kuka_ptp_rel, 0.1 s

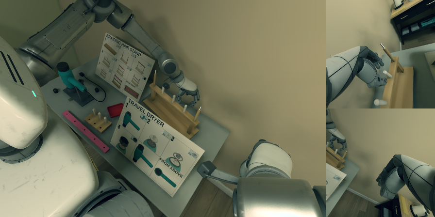R joints 149 127 -104 140 -90 85 -140, 367 -361 480, 23 -10 -97, 97 2 23, 0, tips 23 48 87, 19 51 134, 6 47 80, -10 43 71. L joints 107 38 -124 90 -40 9 157, 639 -44 224, 3 -6 -100, -54 84 -7, 39, tips 14 -23 134, 26 -78 136, 7 -78 136, -11 -43 71. Torso joints 731. Base. Camera 102 -264 861, 52 34 -78, 66 -75 11

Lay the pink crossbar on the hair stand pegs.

R: PTP_REL {A1 0.00, A2 -0.05, A3 0.00, A4 0.01, A5 0.00, A6 -0.01, A7 0.05}
L: PTP_REL {A1 0.26, A2 2.33, A3 2.48, A4 0.94, A5 -0.13, A6 2.33, A7 -2.87}
L: GRIP(39.3)
